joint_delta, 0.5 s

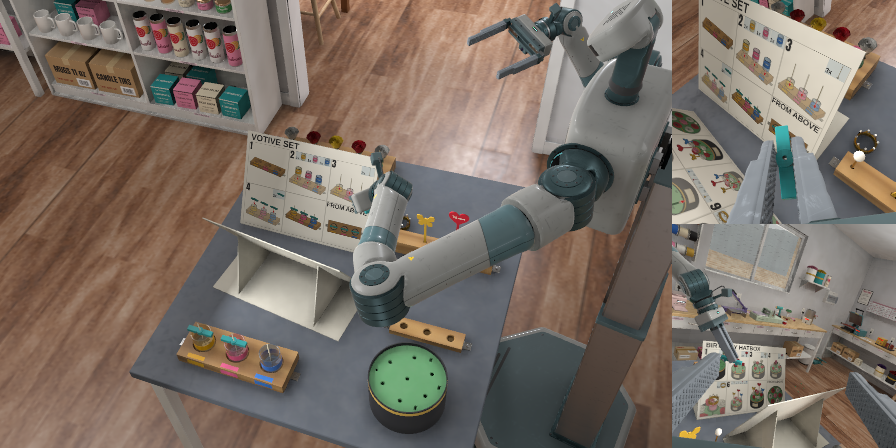R joints 2 36 32 142 -77 69 -30, 439 -244 513, 53 84 -8, 84 -51 18, 128. L joints 82 62 -99 132 44 -51 -127, 579 202 305, 56 -37 -74, -55 -84 0, 17. Torso joints 919. Base. Camera -85 1278 1634, 38 -55 -75, -86 -51 -6

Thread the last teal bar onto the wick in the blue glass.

R500500499500499500500500 L527624518446572515463483 B500500500
